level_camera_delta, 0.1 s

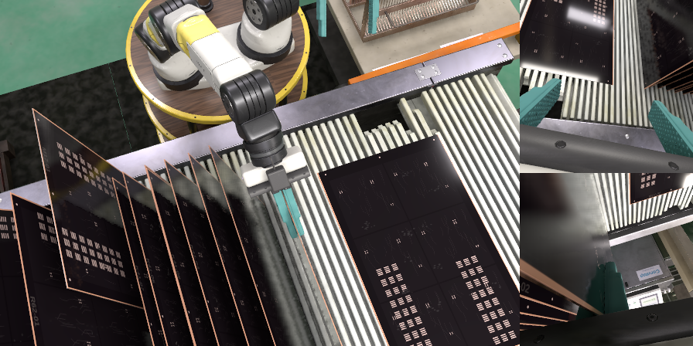R 21 1015 341, 30 69 -66, 94 -10 32, 2. L 155 1095 845, 1 68 -73, -97 -19 -18, 110. Camera 2393, -4 91 41, 100 4 0

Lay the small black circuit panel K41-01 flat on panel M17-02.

R498486505498500499499 L500500500500500500500
